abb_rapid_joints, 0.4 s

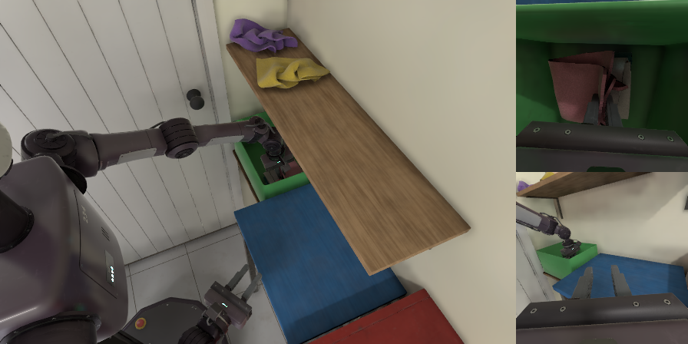R joints -33 37 -28 127 10 2 12, 399 -60 973, 84 54 -9, 54 -84 0, 30. L joints 61 15 -19 3 -36 -47 -65, 667 341 774, 16 0 -99, -99 6 -16, 10. Torso joints 784. Base. Camera 335 -364 1800, 20 58 -79, 93 -38 -5
T_ROB_R: MoveAbsJ [-33.0,36.7,-28.1,127.4,9.7,2.1,12.4], vmax, fine, tool0;
T_ROB_R: g_MoveTo 30.0;
T_ROB_L: MoveAbsJ [61.3,14.6,-19.0,3.2,-36.0,-46.7,-64.6], vmax, fine, tool0;
T_ROB_L: g_MoveTo 9.6;
Set_torso [784.5];
Set_base [0.0,0.0,0.0];

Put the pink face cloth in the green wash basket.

T_ROB_L: MoveAbsJ [58.4,16.4,-20.6,9.8,-40.8,-47.7,-58.7], vmax, fine, tool0;
T_ROB_L: g_MoveTo 49.6;
Set_base [-0.1,0.0,0.0];
